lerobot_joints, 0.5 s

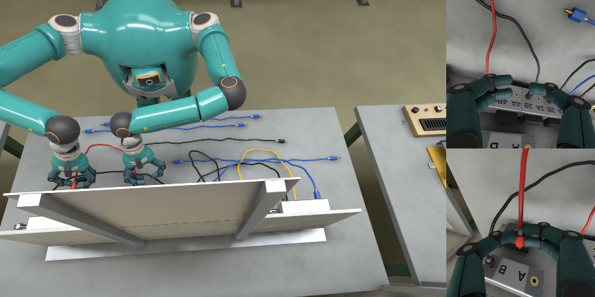R joints 115 60 -81 100 83 -95 -33, 556 -192 160, 29 -27 -92, -9 95 -30, 8, tips 0 -14 130, 12 10 130, -12 12 132. L joints 114 40 -79 96 80 -88 7, 537 21 119, 33 8 -94, -27 96 -1, 23, tips 0 21 129, 12 -20 130, -12 -19 130. Torso joints 436. Base. Camera 827 221 931, -43 6 -90, 7 100 3
{"right_j1.pos": 115.1, "right_j2.pos": 59.7, "right_j3.pos": -81.2, "right_j4.pos": 100.4, "right_j5.pos": 82.7, "right_j6.pos": -94.6, "right_j7.pos": -32.6, "right_grip.pos": 6, "right_thumb_x.pos": 0.0, "right_thumb_y.pos": -14.1, "right_thumb_z.pos": 130.3, "right_index_x.pos": 11.5, "right_index_y.pos": 10.1, "right_index_z.pos": 130.0, "right_middle_x.pos": -11.5, "right_middle_y.pos": 11.8, "right_middle_z.pos": 131.6, "left_j1.pos": 114.1, "left_j2.pos": 39.9, "left_j3.pos": -79.4, "left_j4.pos": 95.9, "left_j5.pos": 79.8, "left_j6.pos": -87.9, "left_j7.pos": 7.0, "left_grip.pos": 19, "left_thumb_x.pos": 0.0, "left_thumb_y.pos": 21.1, "left_thumb_z.pos": 129.1, "left_index_x.pos": 11.5, "left_index_y.pos": -19.6, "left_index_z.pos": 130.3, "left_middle_x.pos": -11.5, "left_middle_y.pos": -19.2, "left_middle_z.pos": 130.2, "t1.pos": 436.4, "forward.pos": 0.0, "left.pos": 0.0, "turn_left.pos": 0.0}

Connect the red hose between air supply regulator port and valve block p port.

{"right_j1.pos": 105.5, "right_j2.pos": 58.0, "right_j3.pos": -84.7, "right_j4.pos": 94.7, "right_j5.pos": 74.2, "right_j6.pos": -84.8, "right_j7.pos": -35.7, "right_grip.pos": 0, "right_thumb_x.pos": 0.0, "right_thumb_y.pos": 1.9, "right_thumb_z.pos": 119.3, "right_index_x.pos": 11.5, "right_index_y.pos": -2.0, "right_index_z.pos": 124.0, "right_middle_x.pos": -11.5, "right_middle_y.pos": -4.3, "right_middle_z.pos": 122.7, "left_j1.pos": 113.3, "left_j2.pos": 43.5, "left_j3.pos": -79.4, "left_j4.pos": 99.5, "left_j5.pos": 80.1, "left_j6.pos": -88.9, "left_j7.pos": 10.8, "left_grip.pos": 19, "left_thumb_x.pos": 0.0, "left_thumb_y.pos": 21.1, "left_thumb_z.pos": 129.0, "left_index_x.pos": 11.5, "left_index_y.pos": -20.4, "left_index_z.pos": 130.6, "left_middle_x.pos": -11.5, "left_middle_y.pos": -19.1, "left_middle_z.pos": 130.3, "t1.pos": 436.8, "forward.pos": -0.1, "left.pos": 0.0, "turn_left.pos": 0.0}
